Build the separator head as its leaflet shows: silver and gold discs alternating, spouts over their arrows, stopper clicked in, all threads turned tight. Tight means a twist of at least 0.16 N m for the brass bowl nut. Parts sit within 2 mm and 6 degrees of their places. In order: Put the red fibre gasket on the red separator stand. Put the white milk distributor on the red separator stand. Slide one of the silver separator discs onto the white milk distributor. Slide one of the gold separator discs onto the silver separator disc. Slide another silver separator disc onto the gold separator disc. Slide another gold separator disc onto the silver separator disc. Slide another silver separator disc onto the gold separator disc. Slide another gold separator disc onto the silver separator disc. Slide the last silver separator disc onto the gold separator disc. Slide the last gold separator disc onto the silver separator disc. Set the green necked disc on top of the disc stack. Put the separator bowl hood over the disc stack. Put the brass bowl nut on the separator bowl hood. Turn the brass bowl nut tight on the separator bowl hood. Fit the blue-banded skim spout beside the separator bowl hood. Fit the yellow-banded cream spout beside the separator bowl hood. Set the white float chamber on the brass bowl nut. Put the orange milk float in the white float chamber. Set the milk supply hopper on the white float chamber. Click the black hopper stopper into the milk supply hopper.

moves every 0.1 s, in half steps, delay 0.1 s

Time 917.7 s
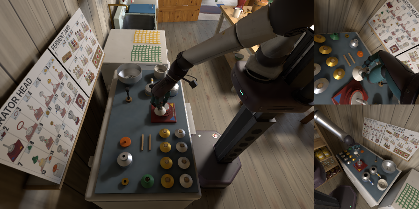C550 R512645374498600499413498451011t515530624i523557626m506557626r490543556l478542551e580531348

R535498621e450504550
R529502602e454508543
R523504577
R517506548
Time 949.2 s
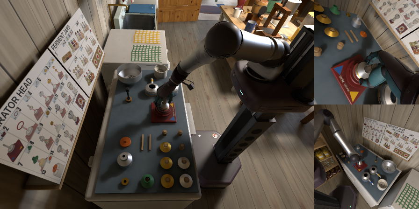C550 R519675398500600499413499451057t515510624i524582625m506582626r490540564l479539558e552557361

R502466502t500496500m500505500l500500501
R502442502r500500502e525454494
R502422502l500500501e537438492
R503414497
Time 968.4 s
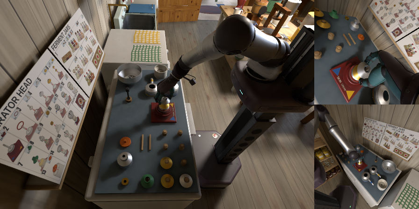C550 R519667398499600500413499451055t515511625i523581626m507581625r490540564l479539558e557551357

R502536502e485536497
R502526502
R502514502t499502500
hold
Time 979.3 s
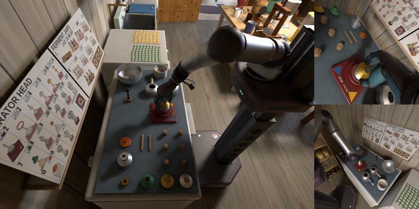C550 R519673398497600500413498450055t515510625i524581625m507580625r490540564l478539558e554558357

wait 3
Rt500501500m500499500
R502496502
Rt500499500i500501500m500501500
R502492502t500497500i500504500m500503500
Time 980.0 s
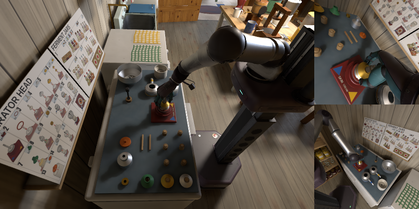C550 R519673398497600500413498450055t515510625i524581625m507580626r490540564l478539558e554558357

R503480503t500494500i500506500m500506500
R501464504i500506500m500507500r500500501l500500501
R501440504t500498500
R502422500r500500501e538436494
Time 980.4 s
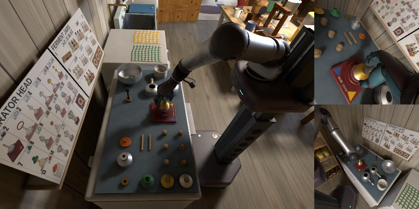C550 R519669398497600500413498450067t515505625i524587625m507587626r490540565l478539559e555555357

R506418489r500500501e548432487
R508426474e555436480
R515446448l501500500e562444466
R523468419e570456454
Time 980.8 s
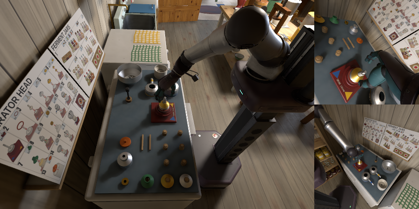C550 R520656395497600500413497450067t515505625i524588625m507588626r490540566l478539559e562545355

R530486395e580464443
R533494380e587470440
R533498374e591474441
R535500371e592478445
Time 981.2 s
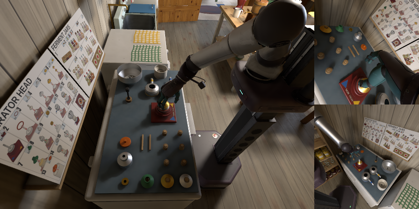C550 R524654378497600500413498450067t515505625i524588625m507588626r490540566l479539559e575538346

R537504371e590482453
R535506371e589486456
R535510371e585494459
R535512371498500498500e582500461
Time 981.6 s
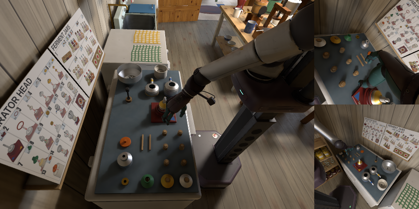C550 R529655356497600500413498450067t515505625i524588625m507588626r490540566l479539559e590534338

R535516371e576506463
R535518371e572510466
R535524373e566518465
R536530375e562526464
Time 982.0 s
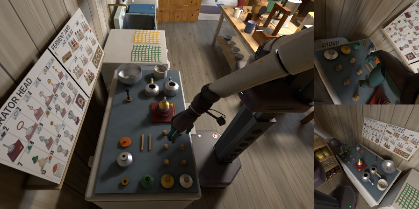C550 R534657334498600499413498450067t515505625i524588625m507588626r490540566l479539559e602535331

R534538378e554538459
R533546380e548548457
R530562387e541564452
R527574400e536578451
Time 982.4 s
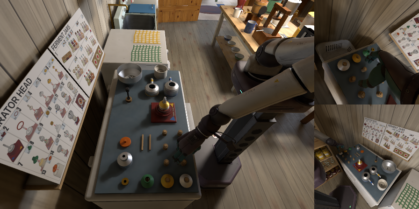C550 R539664314498600499413498450067t515505625i524588625m507588626r490540566l479539559e612540325

R522584421e528590451
R517584447e521592456
R510574471e513580466
R505556487e509564475
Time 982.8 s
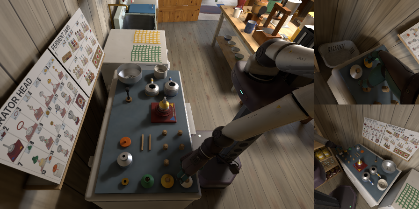C550 R542678301498600499413498450067t515505625i524588625m507588626r490540566l479539559e616553317

R502532498e505538487
R500514502e503520493
Re502508498
hold
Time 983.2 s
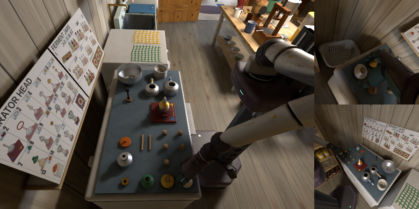C550 R543684300498600499413498450067t515505625i524588625m507588626r490540566l479539559e617561314

hold
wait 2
R500508502
R498520500
R498530500
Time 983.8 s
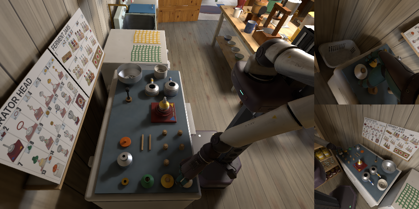C550 R543684300498600499413498450067t515505625i524588625m507588626r490540566l479539559e617562314

R498534502
R500530502
R500524502
Re503518495
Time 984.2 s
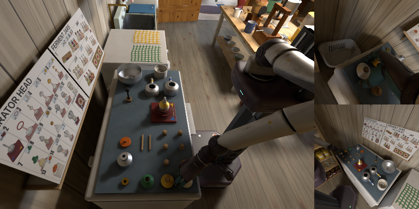C550 R542690299498600499413498450067t515505625i524588625m507588626r490540566l479539559e617567313

hold
hold
hold
Rt500505500i500495500m500495500
Rt500509500
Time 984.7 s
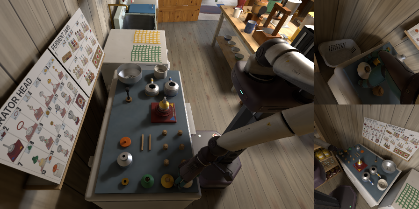C550 R542691299498600499413498450067t515505625i524588625m507588626r490540566l479539559e617569312

Rt500503500i500495500m500495500
Rt500503500i500495500m500495500
Rt500499500i500499500m500499500
Rt500501500r500500499
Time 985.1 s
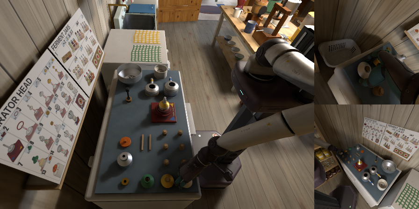C550 R542691299498600499413498450056t515511625i524582625m507582626r490540566l479539559e617569312

Rt500502500l500500499
Rr500500498
Ri500499500m500499500
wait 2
R502490502
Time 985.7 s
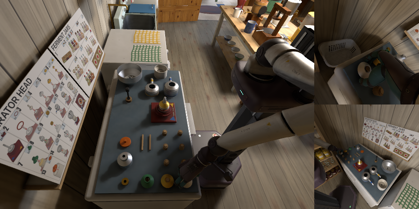C550 R542691299498600499413498450055t515512625i524582625m507582626r490540564l479539558e617569312

R502478502
R500460502
R499440506
R496418519e492420526
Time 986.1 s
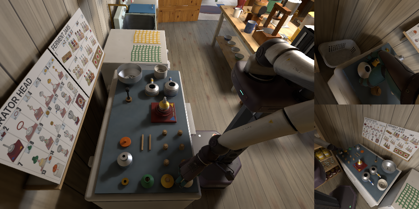C550 R542687299498600499413498450055t515511625i524582625m507582626r490540564l479539558e617566313

R494402536500500498500e488400538
R488398564e478396548
R482404586
R477420608
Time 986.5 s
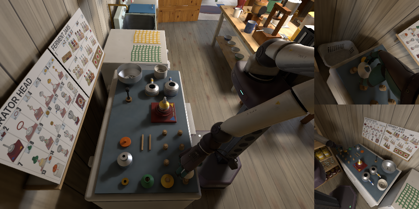C550 R541672306498600499413498450055t515511625i524582625m507582626r490540564l479539558e615551318

R473434619
R471448627e450448544
R472456631e446462541
R470466634e439472538
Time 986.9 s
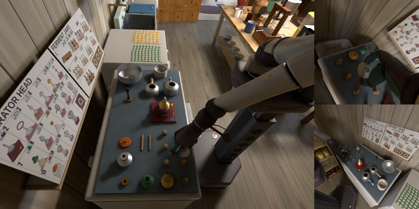C550 R536661325498600499413498450055t515511625i524582625m507582626r490540564l479539558e608539327

R471472636e431480540
R471478638e425488539
R471480638e421494542
R471486638e417502541
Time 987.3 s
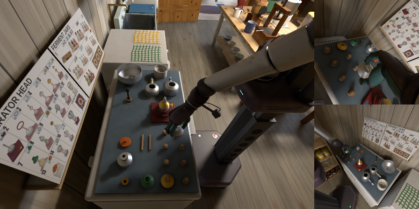C550 R531657348499600499413498450055t515511625i524582625m507582626r490540564l479539558e597535333

R471490638e412508546
R470492640e409514551
R469494638e408518557
R469494638500502500500e409522561
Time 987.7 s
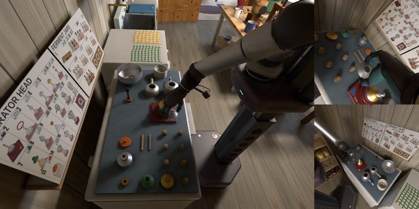C550 R525655370499600499413498450055t515511625i524582625m507582626r490540564l479539558e583536341

R473498635e412526565
R475508620e417534561
R481520600
R487530569
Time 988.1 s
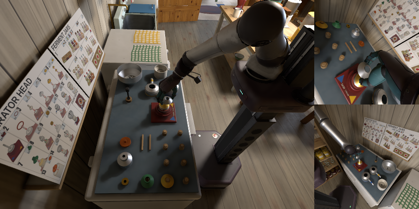C550 R521655391499600499413498451055t515511625i524582625m507582626r490540564l479539558e568540351

R495534540
R498524519
hold
hold
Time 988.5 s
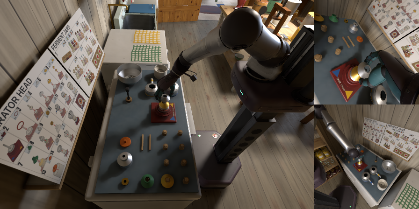C550 R519660398499600499413499451055t515511625i524582625m507582626r490540564l479539558e560546357

hold
R502500502
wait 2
R503514503500500502500
R505530503
R505546503
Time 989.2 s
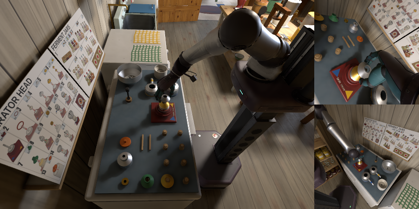C550 R519661398499600499413498451055t515511625i524582625m507582626r490540564l479539558e559547357

R505554503500500502500e474552502
R503548503e477548499
R503538503
hold
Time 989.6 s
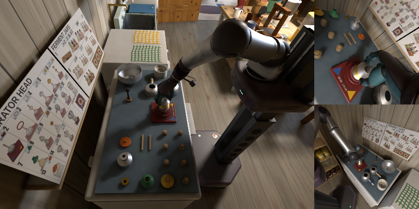C550 R519669398498600500413498451055t515511625i524582625m507582626r490540564l479539558e555554357

hold
R502502502
hold
hold
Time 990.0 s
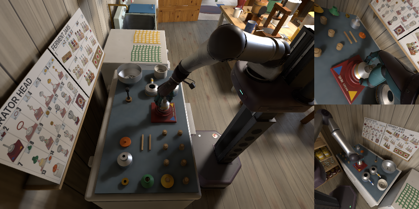C550 R520672398498600500413498451055t515511625i524582625m507582626r490540564l479539558e554557357

hold
R502498502t500501500
R502496502t501500500i500499500
Rt500498500i500502500m500502500
R502492502t500495500i500505500m500505500
R500480502i500505500m500505500
R500462502i500504500m500504500r500500501
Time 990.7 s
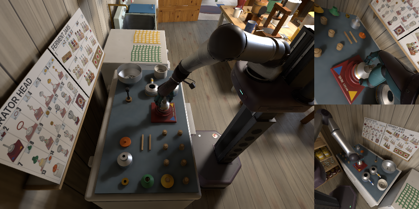C550 R520672398498600500413498451059t515510625i524584625m507584626r490540564l479539558e554557357

R502436502l500500501
R503418497r500500502e542432495
R504418483e552432484
R503432460t500499500e559438472
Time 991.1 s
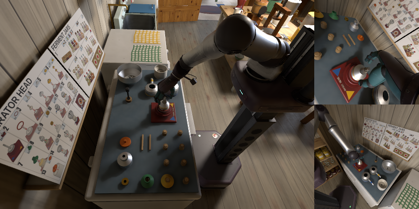C550 R520663398497600500413497451066t515507625i524587625m507588626r490540565l478539559e558549357

R504456425e569450458
R504476397e574462447
R505492376e579472440
R505498366e581480439
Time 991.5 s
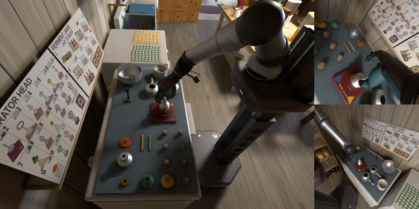C550 R520654388498600500413498451066t515506625i524587625m507588626r490540566l478539559e569540351

R506502359e581486441
R506504359e579488448
R506508359e572494453
R506510359e566500457
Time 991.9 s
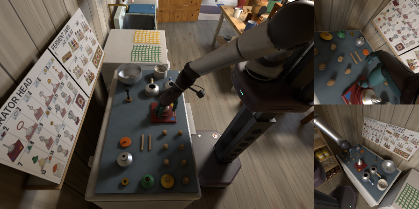C550 R520654365498600500413498451066t515506625i524587625m507588626r490540566l478539559e582537341

R506514359e559504460
R508518359500498500500e553510464
R508522361e544516466
R506528361e535526464
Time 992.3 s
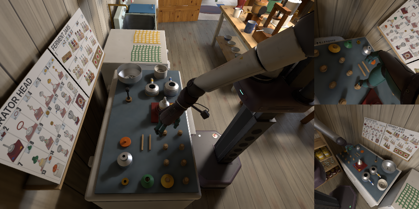C550 R520657341498600500413498451066t515506625i524587625m507588626r490540566l478539559e592537334

R507536365500500498500e526536461
R506546368e520546461
R505560376e513562456
R505574386e508576455
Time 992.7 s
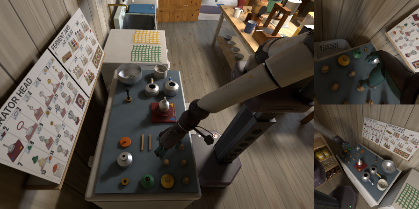C550 R521663318499600500413499450066t515506625i524587625m507588626r490540566l478539559e597542328

R505586411e506592452
R507590437e505596456
R504578464
R503560485
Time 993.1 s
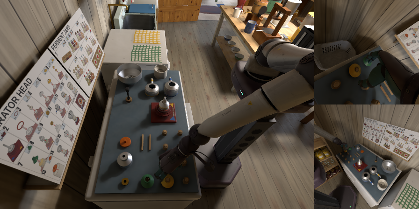C550 R521676302499600500413499450066t515506625i524587625m507588626r490540566l478539559e598555321

R501536496
hold
hold
hold
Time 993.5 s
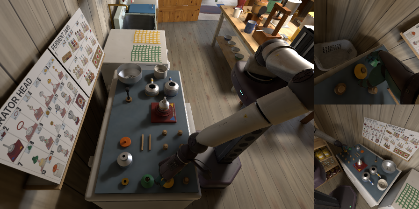C550 R521684299499600500413499450066t515506625i524587625m507588626r490540566l478539559e598563318

hold
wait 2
R500508502
R500516502
R500526502
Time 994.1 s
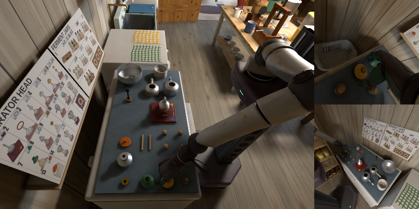C550 R521685299499600500413499450066t515506625i524587625m507588626r490540566l478539559e598564318

R500530502
R500526502
R502520502
R502510502
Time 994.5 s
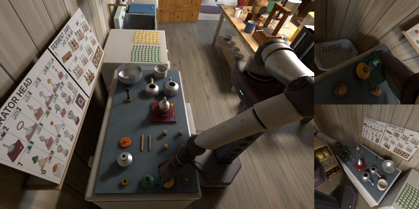C550 R521689299499600500413499450066t515506625i524587625m507588626r490540566l478539559e598568317

hold
hold
hold
Rt500504500i500495500m500495500
Rt500508500
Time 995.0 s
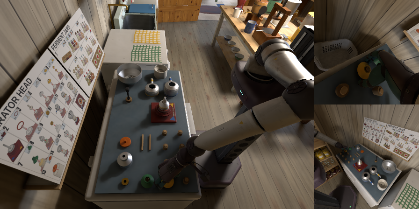C550 R521691299499600500413499450066t515506625i524587625m507588626r490540566l478539559e598570316

Rt500503500i500495500m500495500
Rt500503500i500495500m500495500
Rt500503500
Rt500498500
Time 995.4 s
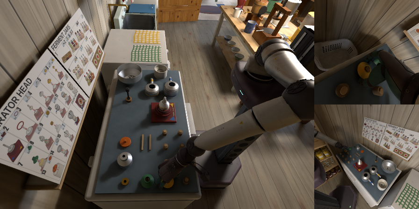C550 R521691299499600500413499450056t515511625i524582625m507582626r490540566l478539559e598570316

Rt500500499i500501500m500500499r500500499
Ri500501500l501500499
Rt501502500i500499500r500501498
Rm500498500
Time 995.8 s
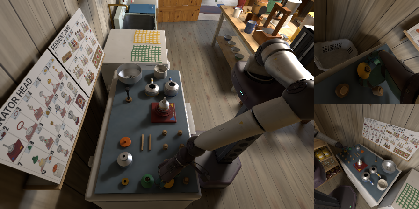C550 R521691299499600500413499450056t515510624i524581625m507581625r490540565l478539559e598570316

Rt500502500
hold
hold
R502490502
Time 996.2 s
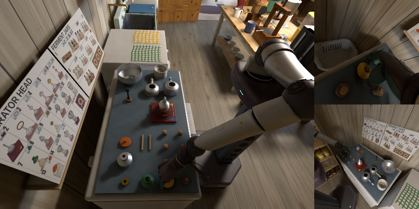C550 R521691299499600500413499450054t515510624i524580625m507580625r490541564l479539558e598570316

R502478502
R503460503
R501442506
R500420518e499422525
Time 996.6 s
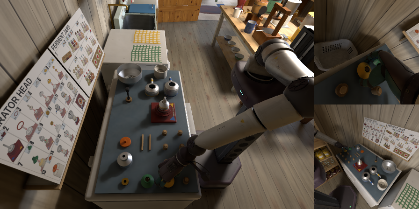C550 R521688299499600500413499450054t515510624i524580625m507580625r490541564l479539558e598567317

R500402535
R501398561
R501404586
R501418606e495422544
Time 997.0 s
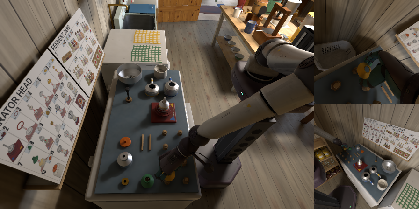C550 R521674304499600500413498450054t515510624i524580625m507580625r490541564l479539558e598553322

R500432619
R501446627
R501456633e477460536
R501464635e470472533
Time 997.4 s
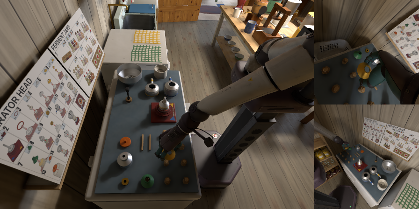C550 R520662322498600500413498451054t515510624i524580625m507580625r490541564l479539558e596541329

R500470637e464480533
R500478639
R500482639
R500486639e439500540
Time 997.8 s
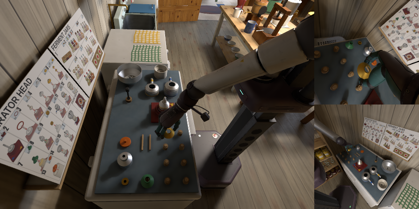C550 R520657344499600500413499450054t515510624i524580625m507580625r490541564l479539558e591537334

R498488640e435506541
R500492639e430512544
R501494641498500500500e423516552
R501496641e419520559
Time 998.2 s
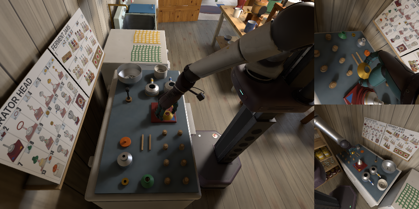C550 R520655367499600500413499450054t515510624i524580625m507580625r490541564l479539558e580537341

R500498637e420522563
R500508621
R502520600
R501530567
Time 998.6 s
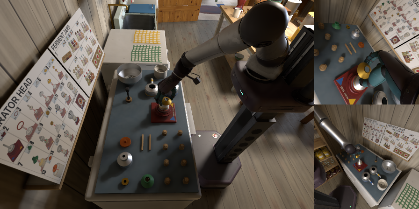C550 R519655390498600499413498451054t515510624i524580625m507580625r490541564l479539558e567541352

R500534539
R502524518
hold
R503504503
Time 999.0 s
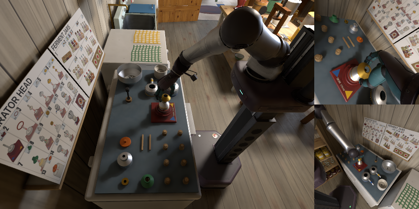C550 R519660398499600499413498450054t515510624i524580625m507580625r490541564l479539558e560546357

hold
hold
hold
hold
R500508500497500497500
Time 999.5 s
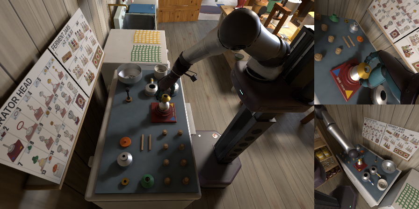C550 R519661398499600499413498450054t515510624i524580625m507580625r490541564l479539558e559547357

R498522500495500495500
R498540500495500495500e475536508
R500550502e473546506
R502548502498500498500e476544503
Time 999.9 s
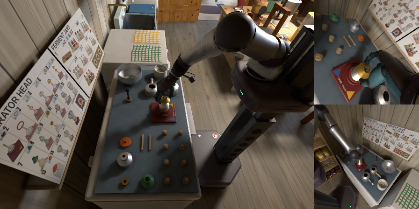C550 R519665398501600497413499451054t515510624i524580625m507580625r490541564l479539558e557549358

R502538502
R502522502
hold
hold
